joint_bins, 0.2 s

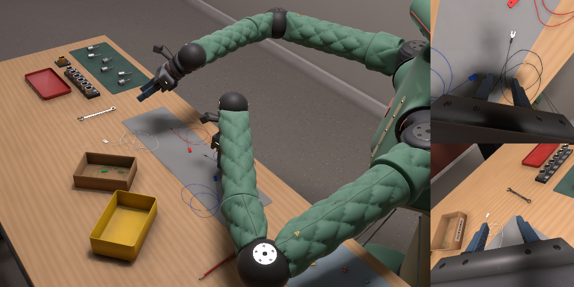R joints 88 27 -83 97 -133 65 67, 935 57 985, 74 26 -63, 23 -96 -12, 60. L joints 76 53 -72 127 -97 98 48, 619 187 875, 6 -3 -100, -42 -91 0, 39. Torso joints 533. Camera 385 1343 1857, 18 -77 -61, -97 -25 3

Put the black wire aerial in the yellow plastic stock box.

128 128 128 128 128 128 128 139 126 128 127 128 127 127 126 82 128
